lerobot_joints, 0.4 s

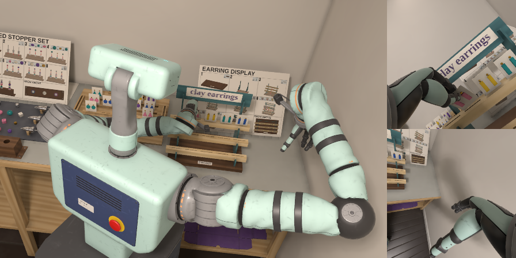R joints 77 102 -37 121 -125 128 -154, 358 -351 422, -23 13 -96, 84 -48 -26, 81, tips 13 -10 103, 18 89 104, 3 90 105. L joints 50 18 -48 101 14 -119 119, 569 70 212, 59 13 -80, -71 -38 -59, 0, tips 13 -33 104, 18 -42 106, 4 -43 105. Torso joints 288. Base. Camera -461 -389 1089, 69 30 -65, 49 -87 11
{"right_j1.pos": 76.7, "right_j2.pos": 102.5, "right_j3.pos": -37.2, "right_j4.pos": 121.2, "right_j5.pos": -125.1, "right_j6.pos": 127.8, "right_j7.pos": -154.3, "right_grip.pos": 100, "right_thumb_x.pos": 12.6, "right_thumb_y.pos": -10.4, "right_thumb_z.pos": 103.3, "right_index_x.pos": 17.8, "right_index_y.pos": 89.0, "right_index_z.pos": 104.3, "right_middle_x.pos": 3.4, "right_middle_y.pos": 89.6, "right_middle_z.pos": 105.3, "left_j1.pos": 49.8, "left_j2.pos": 17.9, "left_j3.pos": -48.3, "left_j4.pos": 100.7, "left_j5.pos": 14.3, "left_j6.pos": -118.9, "left_j7.pos": 118.8, "left_grip.pos": 0, "left_thumb_x.pos": 13.1, "left_thumb_y.pos": -33.0, "left_thumb_z.pos": 104.0, "left_index_x.pos": 17.7, "left_index_y.pos": -42.4, "left_index_z.pos": 105.5, "left_middle_x.pos": 3.7, "left_middle_y.pos": -43.2, "left_middle_z.pos": 105.3, "t1.pos": 288.2, "forward.pos": 0.0, "left.pos": 0.0, "turn_left.pos": 0.0}

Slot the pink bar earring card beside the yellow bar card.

{"right_j1.pos": 76.7, "right_j2.pos": 102.5, "right_j3.pos": -37.2, "right_j4.pos": 121.2, "right_j5.pos": -125.1, "right_j6.pos": 127.8, "right_j7.pos": -154.3, "right_grip.pos": 100, "right_thumb_x.pos": 12.6, "right_thumb_y.pos": -10.3, "right_thumb_z.pos": 103.3, "right_index_x.pos": 17.8, "right_index_y.pos": 89.0, "right_index_z.pos": 104.3, "right_middle_x.pos": 3.4, "right_middle_y.pos": 89.6, "right_middle_z.pos": 105.3, "left_j1.pos": 49.9, "left_j2.pos": 17.8, "left_j3.pos": -48.9, "left_j4.pos": 99.1, "left_j5.pos": 13.4, "left_j6.pos": -118.1, "left_j7.pos": 119.1, "left_grip.pos": 0, "left_thumb_x.pos": 14.8, "left_thumb_y.pos": -43.2, "left_thumb_z.pos": 100.2, "left_index_x.pos": 16.9, "left_index_y.pos": -34.9, "left_index_z.pos": 102.6, "left_middle_x.pos": 3.8, "left_middle_y.pos": -39.1, "left_middle_z.pos": 103.0, "t1.pos": 288.2, "forward.pos": 0.2, "left.pos": -0.2, "turn_left.pos": 0.0}
